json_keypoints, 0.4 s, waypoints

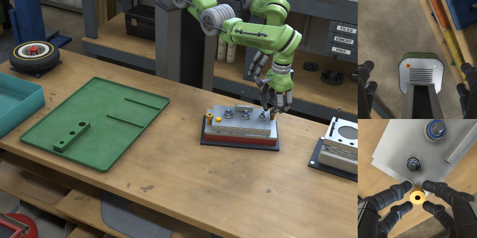R 632 -151 94, 0 0 -100, -100 6 0, 15, tips 18 -15 146, 18 16 147, -18 16 146, -18 -16 147. L 386 46 54, 0 0 -100, 0 -100 0, 126, tips 18 74 147, 18 -74 147, -18 -74 147, -18 74 147. Base. Camera 1514 -1118 984, -67 45 -60, 54 84 2
{"right": {"points": [632.1, -151.3, 214.1, 649.2, -152.5, 94.0, 613.9, -150.3, 94.2], "thumb": [18.5, -15.5, 146.3], "index": [18.4, 15.9, 146.6], "middle": [-18.4, 15.9, 146.4], "ring": [-18.4, -15.8, 146.6]}, "left": {"points": [386.0, 46.1, 173.7, 385.9, -26.9, 53.7, 385.8, 119.2, 53.7], "thumb": [18.4, 74.0, 146.6], "index": [18.4, -74.1, 146.5], "middle": [-18.4, -74.1, 146.5], "ring": [-18.4, 74.1, 146.5]}, "base": [0.0, 0.0, 0.000]}

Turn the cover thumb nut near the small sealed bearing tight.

{"right": {"points": [631.8, -151.8, 214.6, 642.7, -137.4, 94.6, 621.2, -165.9, 94.5], "thumb": [18.5, -14.9, 146.2], "index": [18.4, 16.2, 146.2], "middle": [-18.4, 16.1, 146.3], "ring": [-18.4, -15.9, 146.2]}, "left": {"points": [385.7, 46.3, 173.8, 385.6, -26.8, 53.8, 385.6, 119.3, 53.7]}, "base": [0.2, 0.0, 0.000]}
